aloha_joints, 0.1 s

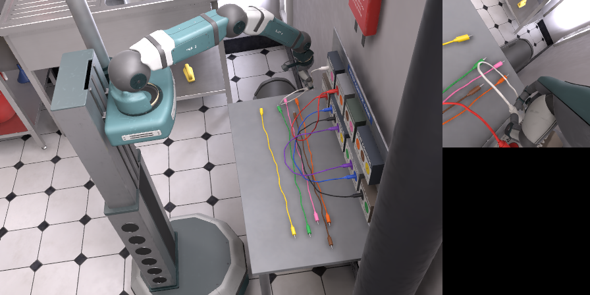R joints -30 85 50 30 -70, 638 299 117, 28 -49 -82, -2 86 -52, 2, tips 18 34 107, 20 57 108, 7 45 63. Torso joints 900. Camera 326 -975 1359, -4 64 -76, 99 -9 -13
[-0.519, 1.481, 0.881, 0.531, -1.224, 0.02, 0.018, 0.034, 0.107, 0.020, 0.057, 0.108, 0.007, 0.045, 0.063, 0.900]

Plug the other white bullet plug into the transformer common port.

[-0.509, 1.548, 0.769, 0.562, -1.224, 0.00, 0.018, 0.042, 0.103, 0.020, 0.049, 0.104, 0.007, 0.045, 0.063, 0.900]
